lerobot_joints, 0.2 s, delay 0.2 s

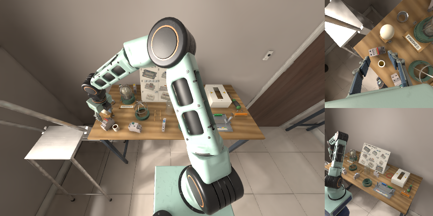R joints -20 42 45 97 -44 39 22, 391 487 146, 16 28 -95, 88 -47 1, 66. Torso joints 413. Base. Head 0 50. Camera -3 136 684, 64 0 -77, 0 -100 0
{"j1.pos": -20.0, "j2.pos": 41.7, "j3.pos": 45.4, "j4.pos": 96.8, "j5.pos": -43.5, "j6.pos": 38.6, "j7.pos": 21.7, "grip.pos": 47, "t1.pos": 413.0, "forward.pos": 0.0, "left.pos": 0.0, "turn_left.pos": 0.0, "pan.pos": 0.0, "tilt.pos": 50.3}

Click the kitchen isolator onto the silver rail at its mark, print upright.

{"j1.pos": -20.4, "j2.pos": 42.4, "j3.pos": 44.6, "j4.pos": 97.3, "j5.pos": -44.6, "j6.pos": 36.8, "j7.pos": 21.6, "grip.pos": 47, "t1.pos": 413.1, "forward.pos": 0.0, "left.pos": -0.3, "turn_left.pos": 0.0, "pan.pos": 0.0, "tilt.pos": 50.3}
